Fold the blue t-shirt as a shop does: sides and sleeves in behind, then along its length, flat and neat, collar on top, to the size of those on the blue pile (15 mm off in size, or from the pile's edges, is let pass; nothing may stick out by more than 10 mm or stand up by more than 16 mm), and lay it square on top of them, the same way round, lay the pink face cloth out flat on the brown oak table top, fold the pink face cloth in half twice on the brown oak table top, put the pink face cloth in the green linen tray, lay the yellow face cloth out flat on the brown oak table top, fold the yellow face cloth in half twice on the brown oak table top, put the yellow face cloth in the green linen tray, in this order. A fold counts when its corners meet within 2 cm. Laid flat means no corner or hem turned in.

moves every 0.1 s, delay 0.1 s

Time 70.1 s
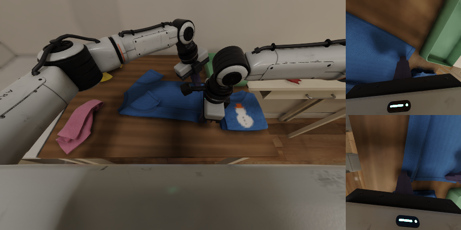C559 R531604308501600508512492599000e604529293 L533603351538593501580467551000e448539306 E500558

R500502499499500500500
hold
R501502500
hold
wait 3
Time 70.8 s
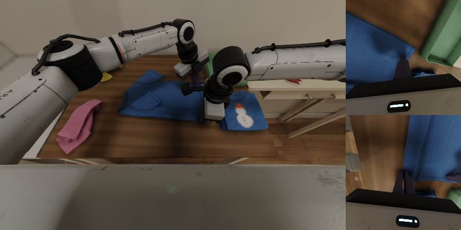C559 R531604308501600508512492599006e605529293 L533603351538593501580467551000e448539306 E500558

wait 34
R500502501500500500506
R501502502
R501502503500500500511
R501502504
R500502504499500500506
R500502504
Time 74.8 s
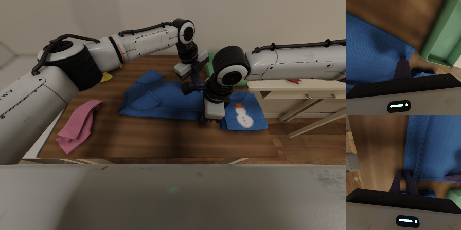C559 R531604309501600508512492599017e605529293 L533603351538593501580467551000e448539306 E500558

R501502503500500500506
R501502504
R501502504500500500506
R501503504
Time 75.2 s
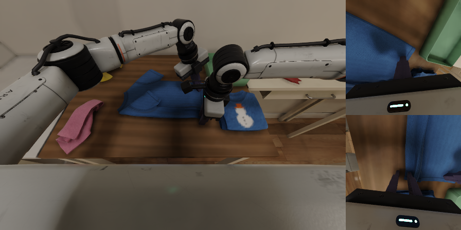C559 R531604310501600508512492599028e605529293 L533603351538593501580467551000e448539306 E500558

R501503503500500500506
R501503505
R501503504500500499506
R501503505
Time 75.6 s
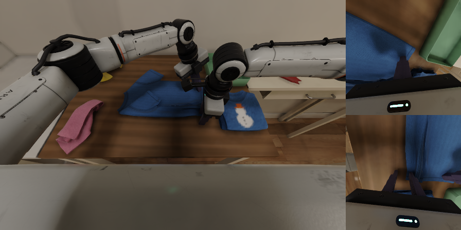C559 R532604312501600507512493599045e604529293 L533603351538593501580467551000e448539306 E500558

R501503503
R501502504
R501502505
hold
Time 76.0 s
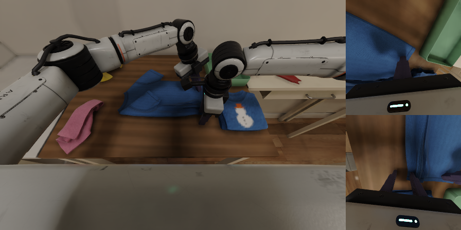C559 R532604313501600506512493599047e604529293 L533603351538593501580467551000e448539306 E500558

hold
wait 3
R501502502
R500502499
R500502497500500500500 L501503500
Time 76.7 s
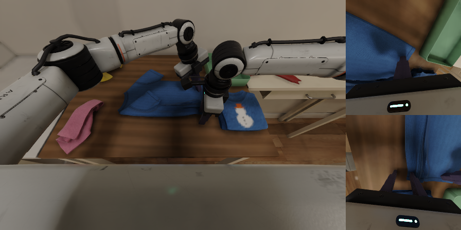C559 R532604313501600507512493599046e604529293 L533603351538593501580467551000e448539306 E500558

R500502495
R499503493499500500500
R499503492 L500502500
R499503491
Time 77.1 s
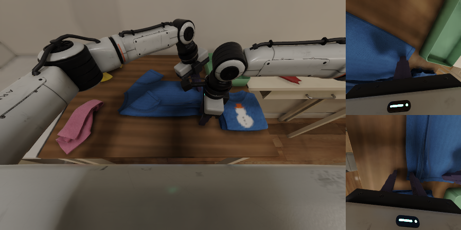C559 R531604311501600507512493599045e604529293 L534603351537593501580467551000e448539305 E500558

R499503491498500501500
R499503491
R499503492
R499503492 L500503500
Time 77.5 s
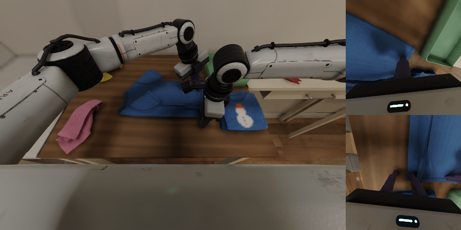C559 R531604309500600506512494599046e605529293 L534603351538593501580467551000e448539305 E500558

R499503492498500500500
R499503492
R499503492498500500500
R499503492 L500502500
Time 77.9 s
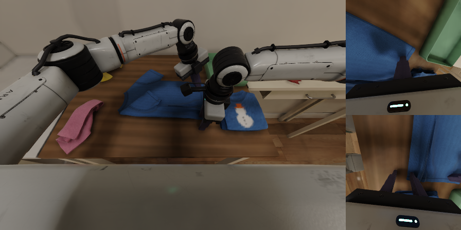C559 R531604306501600505512495599046e605529293 L534603351538593501580467551000e448539306 E500558

R499503493
R500503493498500501500 L500503500
R500502492
R499503494498500500500
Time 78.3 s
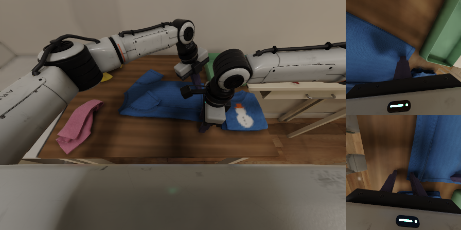C559 R531604303500600505512495599046e605530293 L534603351538593501580467551000e448539306 E500558

R499503497
hold
hold
hold
L499493500497496498500
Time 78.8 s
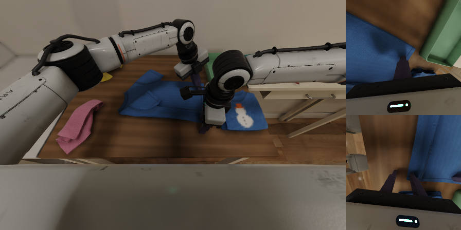C559 R530604303500600504512496599046e605530293 L534603351538593501580467551000e448539306 E500558

L498484499494492496500
L496483497493490495500
L494489493493490495500
L492493488493490494500
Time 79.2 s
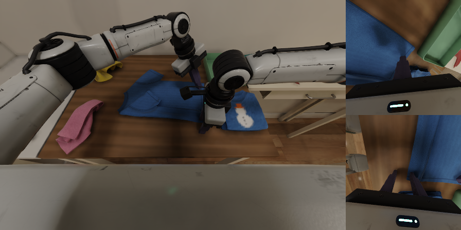C559 R530604303500600504512496599046e605530293 L532597350543590498571467562000e444538306 E500558

L491494483493490495500
L491495479493490495500
L491496476492490495500e470503496
L490496475492490495500e468501494
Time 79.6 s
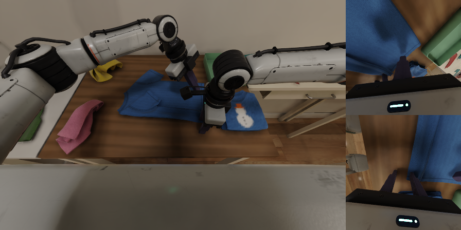C559 R530604303500600504512496599046e605530293 L528595342551586497557469576000e432540305 E500558

L491496474493491495500
L492498474493491495500
L493499476492490495500
L493500477492490495500
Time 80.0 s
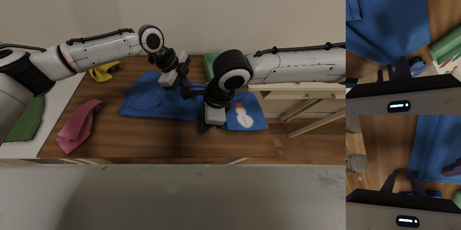C559 R530604303500600504512496599046e605530293 L524593329559581496540475588000e416542301 E500558

L494501476493491495500
L495501475493491495500
L495502474493490495500
L495504476493490495500
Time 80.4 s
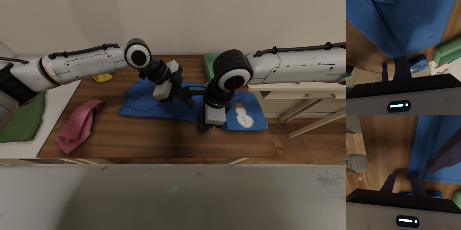C559 R530604303500600504512496599046e605530293 L521594318565576498524482595000e406545296 E500558

L496505479493491495500
L498505485493492495500e487505491
L500507490494493496500
L505514494497496498500
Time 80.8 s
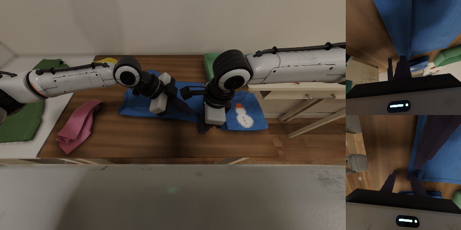C559 R530604303500600504512496599046e605530293 L520596311570571500511489599000e401547293 E500558

L508519498
L506513499499500500500
hold
hold
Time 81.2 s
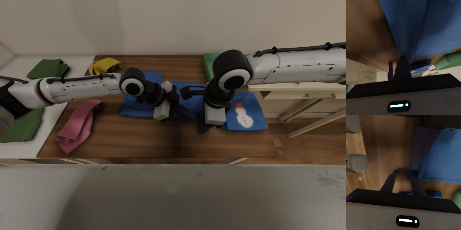C559 R530604303500600504512496599046e605530293 L523601310571570500509492599000e402551292 E500558

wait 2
L503500504
L505500508
L505499509
L505499509
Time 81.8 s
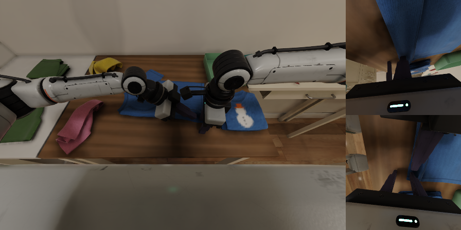C559 R530604303500600504512496599046e605530293 L524601312571570499509492599000e403551293 E500558

L505500509501499501500
L505500509
L505500509
L505499509
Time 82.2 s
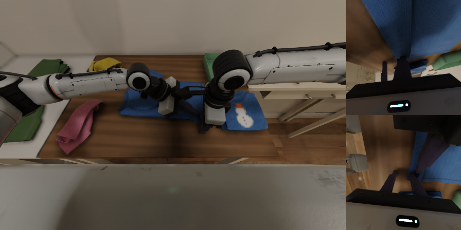C559 R530604303500600504512496599046e605530293 L526601316570571500508491599000e406551295 E500558

L505500509
L505500510
L505500511
L505500511
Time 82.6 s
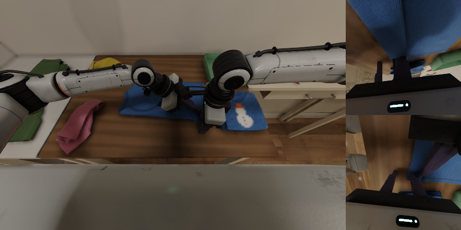C559 R530604303501600504512496599046e605530293 L528601320570571500509491599000e409551296 E500558

L506500511
L505500511
L505501510
L505501509
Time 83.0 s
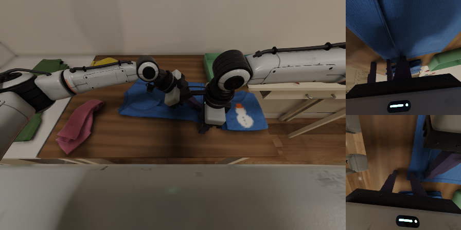C559 R530604303500600504512496599046e605530293 L530601324570571501508491599000e413552298 E500558

L503500506
hold
L500500500
hold
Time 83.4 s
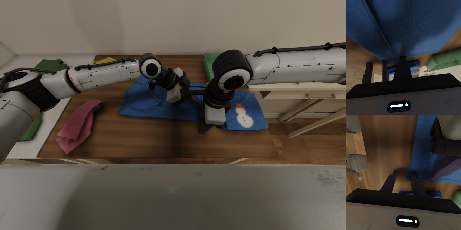C559 R530604303501600504512496599046e605530293 L532601327570571501508491599000e415552299 E500558

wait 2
R500493498498500500497 L493490500501502504500
R500483499498500500495 L485481500502505508510e500476506
R500481503 L480481502502506510507
R501485507499500500497 L478488506502506510508
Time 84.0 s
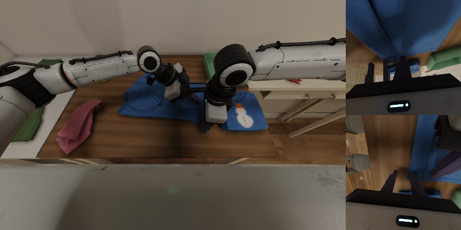C559 R530601302500600503512497599041e605528293 L529597327566575499512490599000e414547300 E500558

R502488512 L476491511502506510500
R504490518 L475492514502506510505
R504491523 L474494518502506510500
R504492525499500501496 L473495521502506511500
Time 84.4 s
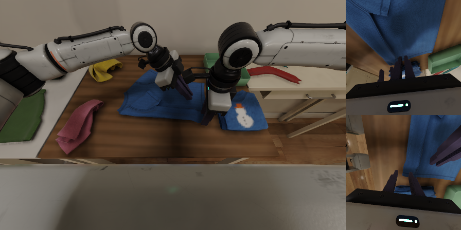C559 R532594309500600502512498599038e605525292 L517591332552585496524489596009e415538301 E500558

R504494526 L472495522502506511500
R505495526500500500497 L472496522502506510505
R504496524 L472497523503506510500e507486503
R503497523500500500500 L474498523503506510500e510486503
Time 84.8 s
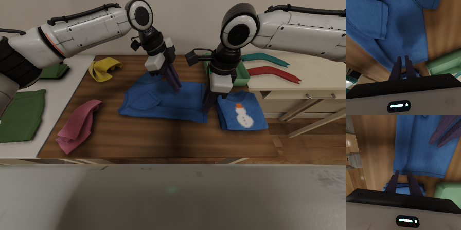C559 R533592319500600500512500599031e604525293 L506590341540592495534491594014e417534302 E500558

R502498522 L475499521503506510500e512487504
R502499522500500500495 L475499521503506511504
R502499522e491497505 L476499522503506511500
R502499522500500500500 L477499522503505510500
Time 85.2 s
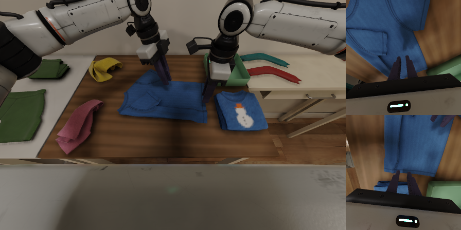C559 R535591329500600499512501599026e602525294 L494589350525597495544493590018e422528304 E500558

R502499522 L477499522503505510500
R502499523500500500496 L477499524503506510504
R501499523 L478500525502506510500
R501500521500500500500 L479500523502505510500
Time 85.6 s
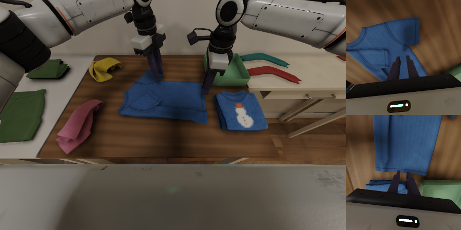C559 R535590339500600498512502599022e597525297 L484588360510600498552497585022e429525305 E500558

R501500513 L487500514502503506500
hold
hold
hold
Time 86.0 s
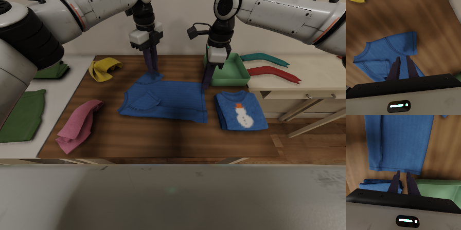C559 R536590344500600498512502599022e594525298 L478588367500600499557500582022e435525306 E500558

hold
B509500500
B524500500
B535500500
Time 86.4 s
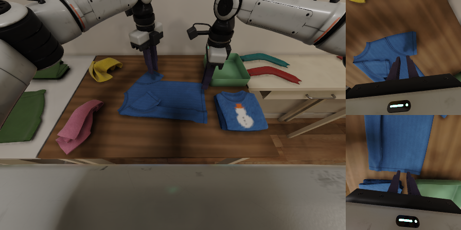C558 R536590345500600499512501599022e594525299 L478588367500600500557500582022e435525306 E500558

L500502502 B535500500
B524500500
hold
hold
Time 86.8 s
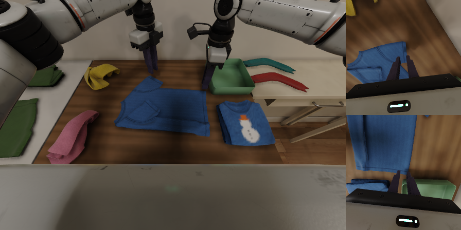C559 R536590344500600498512502599022e594525298 L478589367500600499557500582022e435524305 E500558

hold
hold
hold
hold
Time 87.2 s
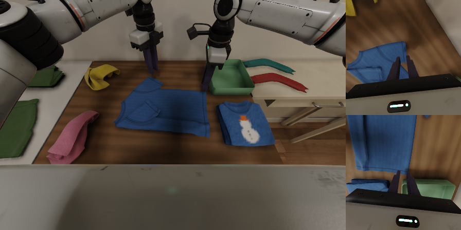C559 R536590344500600498512502599022e594525298 L478588367500600500557500582022e435524305 E500558

R501505503499499500500 L499505503499500501500
R502510506 L498511506
R502512506498499500500 L498514506498500501500
R501511505498499500500 L497513506498500502500
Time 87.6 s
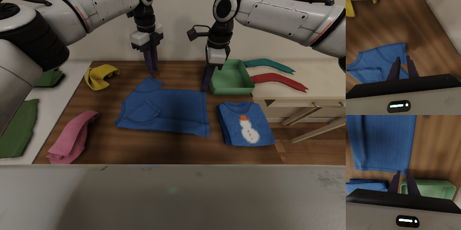C559 R536592346500600497511503599022e594526299 L478591368500600498557502582022e438526306 E500558

R501512503 L499513504
R501512503499499500500 L500514503499500501500
R500512502 L499514502
R500512501 L500514502
